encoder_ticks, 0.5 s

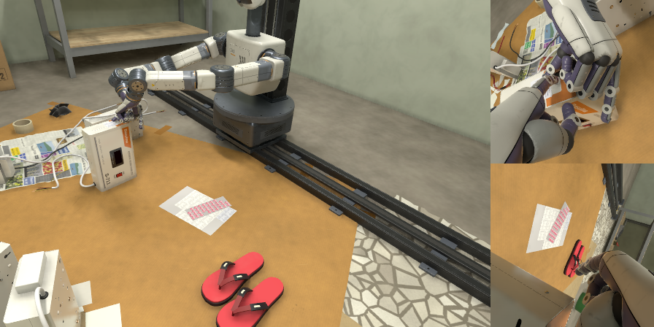R joints 69 15 -57 49 106 -69 -146, 719 -4 290, 63 55 -55, -75 63 -23, 72, tips 15 -12 123, 15 105 124, 6 44 74, -10 40 66, -22 39 59. L joints 91 8 -93 36 107 -70 -38, 714 65 305, -10 20 -97, -44 87 22, 0, tips 33 -78 95, 27 -143 97, 5 -40 64, -10 -38 59, -22 -38 55. Torso joints 17. Base. Camera 1153 1301 962, -55 -63 -55, -78 62 7
2836,2220,1396,2610,3259,1261,386,72,15,-12,123,15,105,124,6,44,74,-10,40,66,-22,39,59,3082,2144,993,2460,3268,1254,1616,0,33,-78,95,27,-143,97,5,-40,64,-10,-38,59,-22,-38,55,17,0,0,2048

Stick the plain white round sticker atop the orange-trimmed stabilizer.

2836,2220,1397,2609,3259,1261,385,72,15,-13,123,15,105,124,6,44,74,-10,40,66,-21,39,59,3076,2138,995,2448,3267,1256,1609,0,33,-78,94,27,-143,96,5,-39,65,-10,-38,59,-22,-38,55,17,0,0,2048
